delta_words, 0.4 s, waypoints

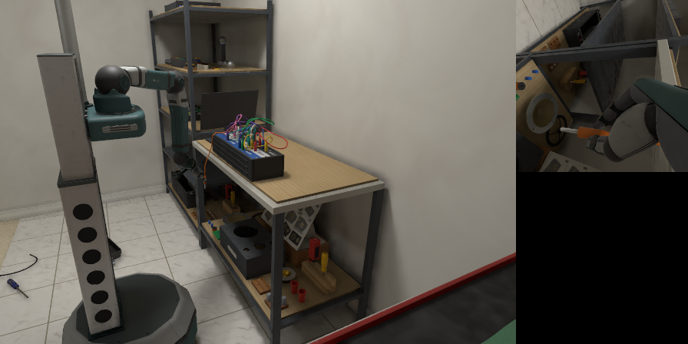R -287 676 1706, 60 77 19, -26 -3 96, 1, tips 15 35 124, 17 57 125, 7 45 63. Base. Camera 1339, 0 35 94, 100 0 0

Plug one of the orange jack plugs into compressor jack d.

R left 5 up 5 near 1 tipaway 0 close 1t506523491i503481492m500500500 B500500500
